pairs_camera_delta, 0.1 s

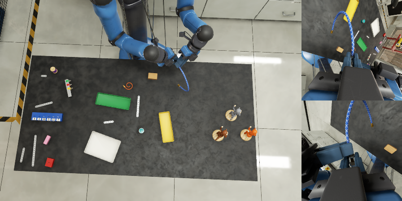R 126 -216 1276, 55 -1 84, -68 57 46, 21. L 148 -190 1261, -45 53 71, -75 20 -63, 11. Base. Camera 1516, 0 -22 -98

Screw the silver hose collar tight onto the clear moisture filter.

R: position x=+0 y=+1 z=+0 rotation rx=+2.3 ry=+3.6 rz=-1.3 grip=-21 | L: position x=+1 y=+0 z=+1 rotation rx=-2.2 ry=-3.5 rz=+1.5 grip=-11 | base forward=+0 left=+0 turn_left=+0.0
